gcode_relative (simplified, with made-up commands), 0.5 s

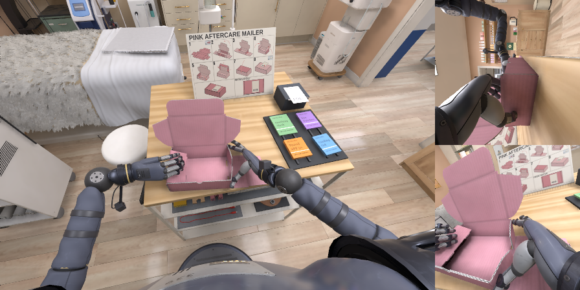R 434 -93 915, 14 81 -58, 99 -15 3, 96, tips 14 -37 105, 23 125 114, 4 153 102, -13 131 104, -31 125 83. L 451 100 935, 63 -56 -54, 43 83 -35, 45, tips 15 -17 124, 21 -77 125, 4 -77 125, -12 -78 122, -27 -80 109. Base. Head -8 54. Camera 122 -10 1481, 58 -8 -81, -14 -99 0

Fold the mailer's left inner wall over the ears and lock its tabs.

T1 G91 G1 X-1.8 Y3.6 Z0.5
T2 G91 G1 X-2.2 Y-3.1 Z1.7 A0.5 B0.0 C-1.3 S30.7
T2 M100 (thumb) 0.0 0.8 1.0
